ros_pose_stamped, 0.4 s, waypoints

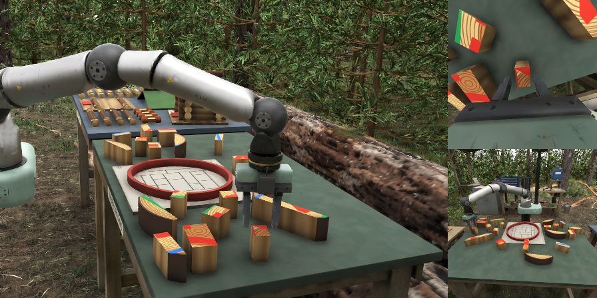R 582 -474 81, 0 0 -100, 95 -30 0, 48. Base. Camera 170 -1289 497, 35 89 -28, 93 -36 4
pose: {position: {x: 0.5816, y: -0.4737, z: 0.0814}, orientation: {x: -0.805, y: -0.593, z: 0.001, w: 0.001}}
gripper: {position: 0.0484}
base: {forward: 0.0000, left: 0.0000, turn_left: 0.000}

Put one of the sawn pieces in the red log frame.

pose: {position: {x: 0.5826, y: -0.4747, z: 0.0576}, orientation: {x: -0.805, y: -0.593, z: 0.001, w: 0.000}}
